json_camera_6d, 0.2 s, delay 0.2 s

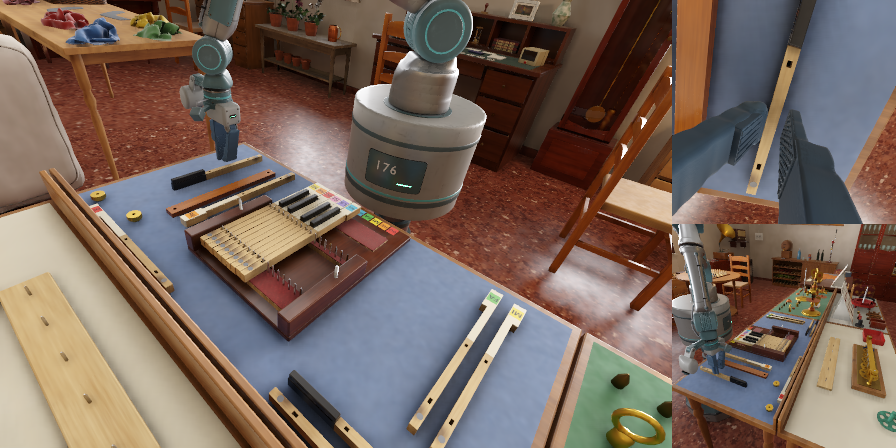R -301 -185 905, -10 79 60, -73 -47 50, 17. Base. Camera 1196, 10 -79 -60
{"arm": {"position": [-0.301, -0.185, 0.905], "rotation": [-0.678, 0.386, -0.625, -0.728, -0.473, 0.497], "gripper": 0.017}, "base": [0.000, 0.000, 0.000]}

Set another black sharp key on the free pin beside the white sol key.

{"arm": {"position": [-0.301, -0.183, 0.907], "rotation": [-0.678, 0.387, -0.624, -0.728, -0.472, 0.497], "gripper": 0.017}, "base": [0.000, 0.000, 0.000]}
